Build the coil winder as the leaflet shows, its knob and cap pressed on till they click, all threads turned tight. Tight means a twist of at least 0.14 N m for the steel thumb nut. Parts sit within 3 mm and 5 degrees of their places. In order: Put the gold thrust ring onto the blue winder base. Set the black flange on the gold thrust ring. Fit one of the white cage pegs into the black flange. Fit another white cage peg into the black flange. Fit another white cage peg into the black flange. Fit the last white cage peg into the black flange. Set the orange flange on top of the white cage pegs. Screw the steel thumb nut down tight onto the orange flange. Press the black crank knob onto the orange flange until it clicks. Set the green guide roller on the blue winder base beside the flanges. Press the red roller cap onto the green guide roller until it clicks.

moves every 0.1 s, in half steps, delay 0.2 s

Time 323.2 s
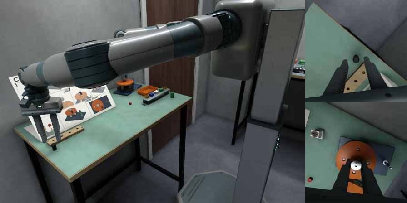C525 R450607565500600500544500590025e533535583 L396618415500600500401500485041e464530367

R504500501500640500500
R504500501500644500500e495516490
R504500501500644500500
R504500501500644500500
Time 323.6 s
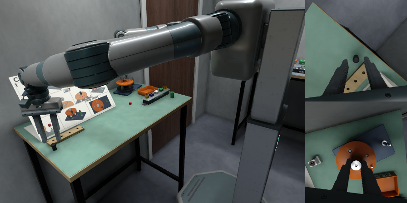C525 R450607565500600500596500528025e534536583 L396618415500600500401500485041e464530367

R503500500500644500500
R504500501500644500500
R504500501500644500500
R504500501500644500500
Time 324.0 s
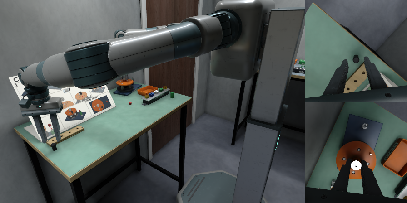C525 R450607565500600500585500448025e534538583 L396618415500600500401500485041e464530367

R504500501500646500500
R504498501500646500500
R504498501500644500500
R504498501500642500500e494518486
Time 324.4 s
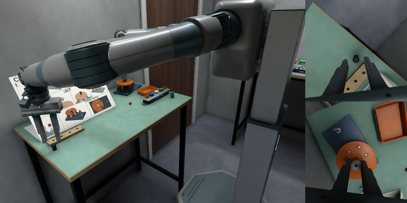C525 R450607565500600500519500402025e534539583 L396618415500600500401500485041e464530367

R504498501500632500500
R504498501500614500500
R503498500500576500500
R503498500500540500500
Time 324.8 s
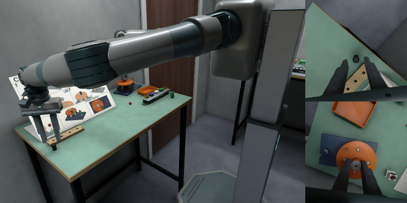C525 R450607565500600500445500417025e534542582 L396618415500600500401500485041e464530367

hold
hold
hold
R504498501500500500510
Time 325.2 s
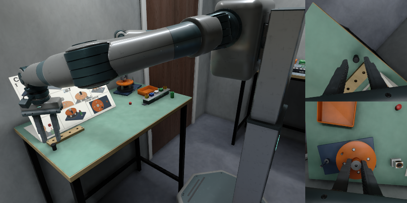C525 R450607565500600500431500428025e534542582 L396618415500600500401500485041e464530367

hold
hold
R504498498
R504498498500496500500
R504498498500478500500
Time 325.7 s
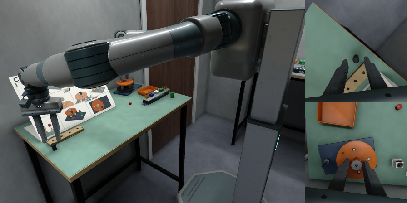C525 R450607565500600500431500428035e534542582 L396618415500600500401500485041e464530367

R504498498500454500500
R503498500500420500500
R503498500500390500500
R504498501500368500500
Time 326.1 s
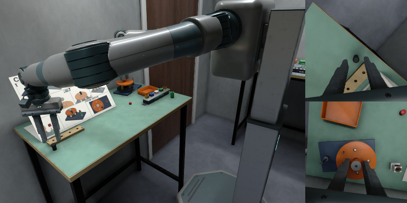C525 R450607565500600500443500418035e534542582 L396618415500600500401500485041e464530367

R503496500499360501500
R504496501499358501500
R503498500500358500500
R504498501500358500500
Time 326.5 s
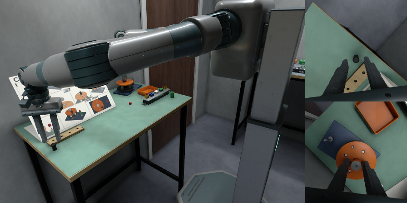C525 R450607565500600500513500401035e534540582 L396618415500600500401500485041e464530367

R503498500500358500500
R503496500500358500500
R503498500500356500500
R504498501500356500500
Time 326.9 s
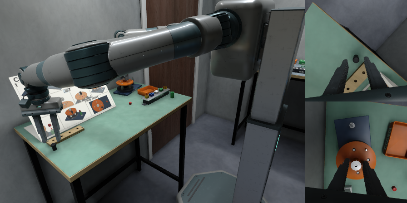C525 R450607565500600500581500442035e534538583 L396618415500600500401500485041e464530367

R504498501500358500500
R504498501500358500500
R503496500500358500500
R504496498500358500500
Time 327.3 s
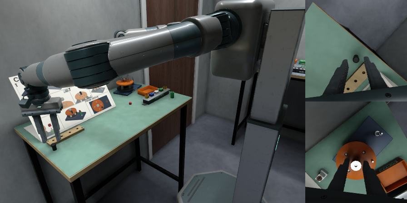C525 R450607565500600500595500530035e534536583 L396618415500600500401500485041e464530367

R503498500500362500500e497502492
R504498501500382500500
R503498500500410500500
R503498500500446500500
